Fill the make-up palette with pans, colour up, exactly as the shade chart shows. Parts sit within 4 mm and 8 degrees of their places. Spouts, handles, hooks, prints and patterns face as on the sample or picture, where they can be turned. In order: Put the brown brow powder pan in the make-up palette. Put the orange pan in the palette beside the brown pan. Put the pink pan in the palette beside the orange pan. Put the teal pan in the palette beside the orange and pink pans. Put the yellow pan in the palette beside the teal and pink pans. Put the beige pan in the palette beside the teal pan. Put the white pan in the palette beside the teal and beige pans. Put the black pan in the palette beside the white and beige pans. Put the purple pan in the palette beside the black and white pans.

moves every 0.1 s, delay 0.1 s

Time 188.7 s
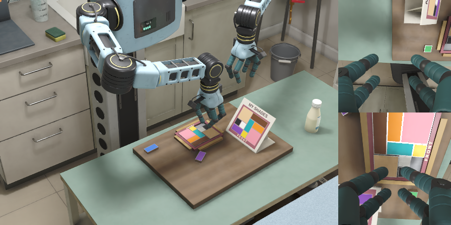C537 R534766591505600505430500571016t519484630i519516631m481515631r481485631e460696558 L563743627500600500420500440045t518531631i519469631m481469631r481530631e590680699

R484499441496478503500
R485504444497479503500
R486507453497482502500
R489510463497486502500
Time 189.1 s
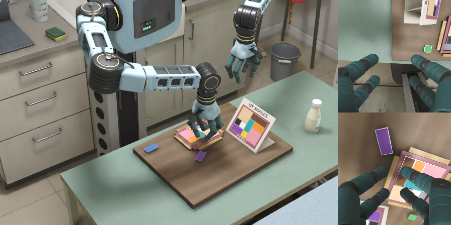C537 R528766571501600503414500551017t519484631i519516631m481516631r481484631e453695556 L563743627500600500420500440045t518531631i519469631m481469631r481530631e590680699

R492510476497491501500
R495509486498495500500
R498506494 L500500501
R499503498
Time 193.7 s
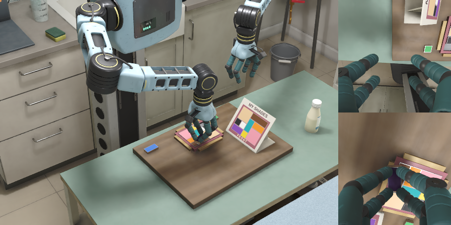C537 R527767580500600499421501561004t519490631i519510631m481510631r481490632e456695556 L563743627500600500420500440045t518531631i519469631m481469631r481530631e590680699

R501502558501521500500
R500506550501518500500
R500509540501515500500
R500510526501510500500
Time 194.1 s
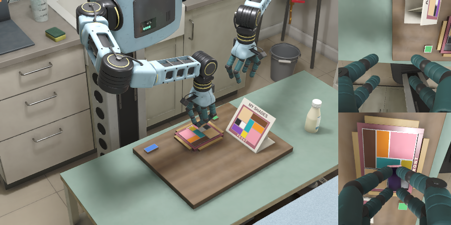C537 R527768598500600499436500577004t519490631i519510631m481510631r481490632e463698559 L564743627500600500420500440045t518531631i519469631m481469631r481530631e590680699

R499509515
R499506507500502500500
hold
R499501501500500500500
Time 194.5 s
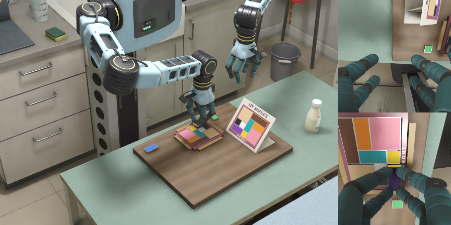C537 R527771602500600500440500580004t519490631i519510631m481510631r481490632e465699560 L564743627500600500420500440045t518531631i519469631m481469631r481530631e590680699

hold
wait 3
R500500501
R500501501
R500504501
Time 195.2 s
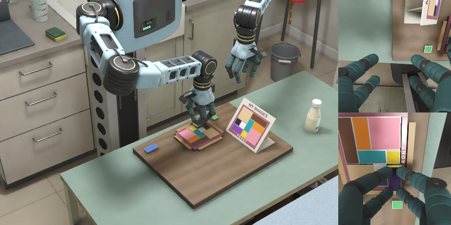C537 R527771602500600500440500580004t519490631i519510631m481510631r481490632e465700560 L564743627500600500420500440045t518531631i519469631m481469631r481530631e590680699

R500505501
R500505501
hold
R500501499
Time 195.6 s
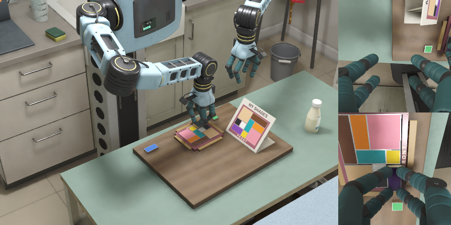C537 R528773602500600500440500580004t519490631i519510631m481510631r481490632e466700561 L564743627500600500420500440045t518531631i519469631m481469631r481530631e590680699

R501500498
hold
hold
R499500500
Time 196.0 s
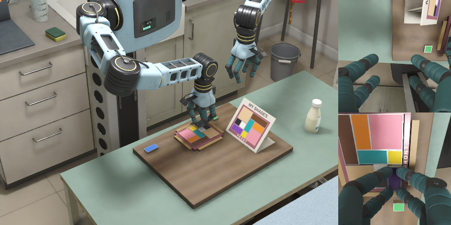C537 R528773601500600500440500580004t519490631i519510631m481510632r481490632e466700561 L564743627500600500420500440045t518531631i519469631m481469631r481530631e590680699

hold
R499502500
R499504500
R499504500
R499503500
hold
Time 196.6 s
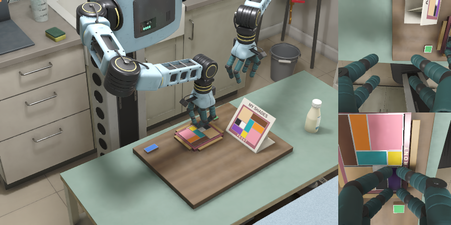C537 R528774601500600500440500580004t519490631i519510631m481510632r481490632e466701561 L564743627500600500420500440045t518531631i519469631m481469631r481530631e590680699

hold
Ri500487494r500514494
Rt500499499i500497497m500496497r500504497
R499498500t500482501i500516500m500516500r500484500
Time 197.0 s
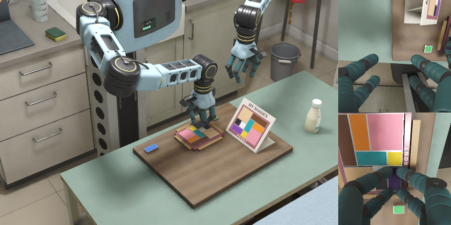C537 R528774601500600500440500580004t519490631i519510631m481510631r481490632e466701561 L564743627500600500420500440045t518531631i519469631m481469631r481530631e590680699

R499496500t500475501i500529500m500529500r500471500
R499492500t500474500i500529501m500529500r500471500
R499489500t500484499
R498484499
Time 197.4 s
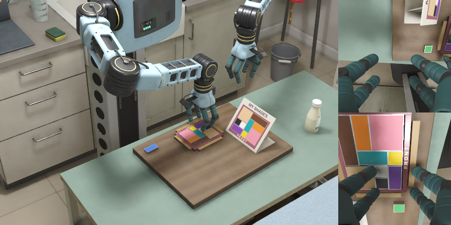C537 R528772601500600500440500580059t519462631i519537632m481537631r481463631e466700560 L564743627500600500420500440045t518531631i519469631m481469631r481530631e590680699

R498480497
R496476493
R495473489
R493471485
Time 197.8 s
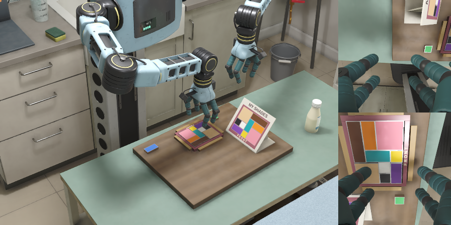C537 R527765599500600500440500580064t519460631i519540631m481540631r481460631e463697559 L564743627500600500420500440045t518531631i519469631m481469631r481530631e590680699

R492470481
R492471479
R492473478
R492477481
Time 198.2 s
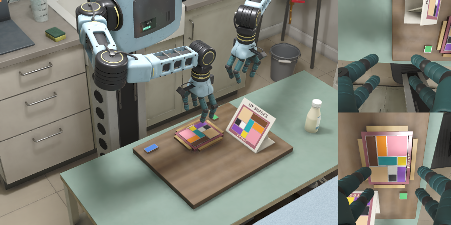C537 R525755592500600500440500580064t519460631i519540631m481540631r481460631e457692557 L564743627500600500420500440045t518531631i519469631m481469631r481530631e590680699

R493480484e488488496
R494484488
R496487490
R497490494
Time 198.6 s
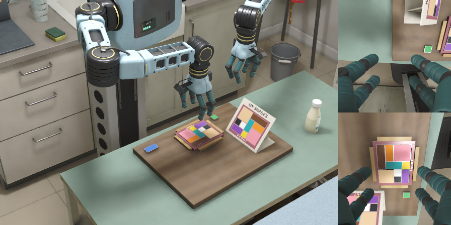C537 R523749587500600500440500580064t519460631i519540631m481540631r481460631e453689556 L563743627500600500420500440045t518531631i519469631m481469631r481530631e590680699

R498493496
hold
hold
hold
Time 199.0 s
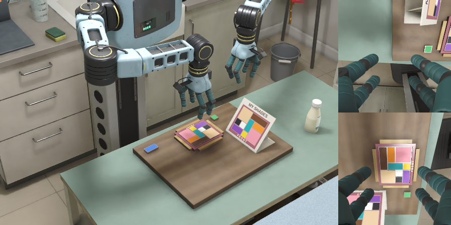C537 R522748586500600500440500580064t519460631i519540631m481540631r481460631e453688555 L564743627500600500420500440045t518531631i519469631m481469631r481530631e590680699

hold
hold
hold
hold
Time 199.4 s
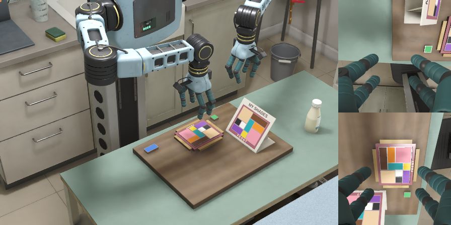C537 R522748586500600500440500580064t519460631i519540631m481540631r481460631e453688555 L564743627500600500420500440045t518531631i519469631m481469631r481530631e590680699

hold
hold
hold
hold
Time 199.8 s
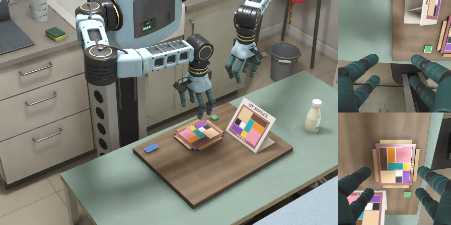C537 R522748586500600500440500580064t519460631i519540631m481540631r481460631e453688555 L564743627500600500420500440045t518531631i519469631m481469631r481530631e590680699

done
